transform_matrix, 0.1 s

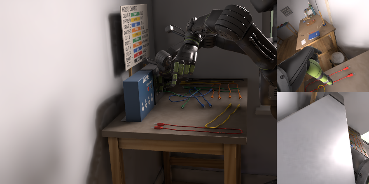R 573 -141 44, 15 4 -99, -5 -100 -5, 11, tips 17 29 106, 18 65 108, 6 44 69, -10 40 60, -22 39 55. L 401 279 212, 24 0 -97, 0 -100 0, 72, tips 15 12 123, 15 -106 124, 6 -44 75, -10 -40 67, -21 -39 59. Base. Camera 138 1501 504, 32 -91 -26, -95 -31 -7
right matrix: 0.987 -0.047 0.152 0.573 -0.054 -0.998 0.038 -0.141 0.150 -0.046 -0.988 0.044; gripper: 0.011; thumb: 0.017 0.029 0.106; index: 0.018 0.065 0.108; middle: 0.006 0.044 0.069; ring: -0.010 0.040 0.060; little: -0.022 0.039 0.055
left matrix: 0.971 -0.004 0.238 0.401 -0.004 -1.000 -0.002 0.279 0.238 0.001 -0.971 0.212; gripper: 0.072; thumb: 0.015 0.012 0.123; index: 0.015 -0.106 0.124; middle: 0.006 -0.044 0.075; ring: -0.010 -0.040 0.067; little: -0.021 -0.039 0.059
base: 0.000 0.000 0.000

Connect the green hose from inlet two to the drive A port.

right matrix: 0.986 -0.034 0.162 0.561 -0.042 -0.998 0.046 -0.141 0.160 -0.052 -0.986 0.056; gripper: 0.009; thumb: 0.017 0.029 0.107; index: 0.018 0.064 0.108; middle: 0.006 0.044 0.074; ring: -0.010 0.041 0.062; little: -0.022 0.039 0.056
left index: 0.016 -0.106 0.124; ring: -0.010 -0.040 0.066; little: -0.022 -0.038 0.060
